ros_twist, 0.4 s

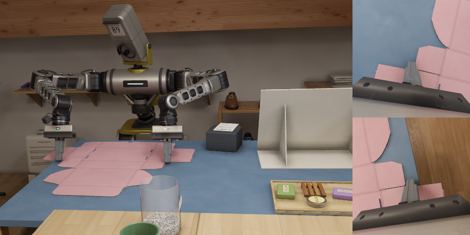R 602 -185 15, 38 1 -93, 2 -100 -1, 0. L 610 230 15, 42 1 -91, 2 -100 -1, 0. Base. Camera 2056 505 537, -96 -16 -24, -15 99 -4

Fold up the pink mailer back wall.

right_twist: {linear: {x: -0.133, y: -0.030, z: -0.001}, angular: {x: 0.00, y: 0.00, z: 0.00}}
right_gripper: {position: 0.000}
left_twist: {linear: {x: -0.165, y: -0.031, z: 0.000}, angular: {x: 0.00, y: 0.00, z: 0.00}}
left_gripper: {position: 0.000}
cmd_vel: {linear: {x: 0.000, y: 0.000}, angular: {z: 0.000}}
